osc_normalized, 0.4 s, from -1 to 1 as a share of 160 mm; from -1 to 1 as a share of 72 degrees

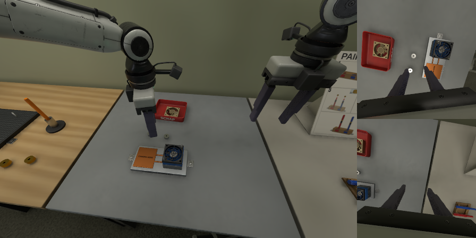R 409 -291 148, 0 0 -100, -18 -98 0, 74. L 455 60 84, -1 0 -100, -99 -11 1, 51. Base. Head -4 46. Camera 150 -6 429, 69 -5 -72, -7 -100 0

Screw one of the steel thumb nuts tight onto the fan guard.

[0.000, 0.000, 0.000, 0.000, 0.000, 0.000, -0.15, 0.143, 0.108, -0.180, -0.004, -0.006, 0.055, 0.21, 0.000, 0.000, 0.000, 0.000, 0.000]
